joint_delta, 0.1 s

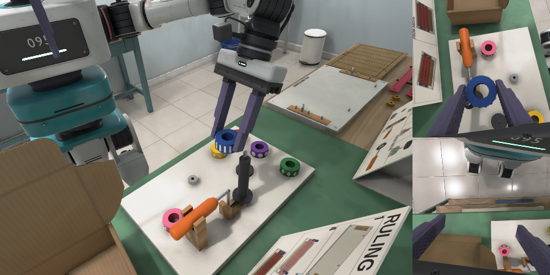R joints 142 22 -93 99 -40 98 -100, 301 -49 380, 0 0 -100, 0 100 0, 128. L joints 106 48 -97 72 118 -85 124, 560 254 213, 7 -39 -92, -99 -16 -1, 53. Torso joints 344. Base. Camera 889 10 549, -67 39 -63, 54 84 -5

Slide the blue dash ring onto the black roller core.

R500500500500500499500500 L490453491374514463398490
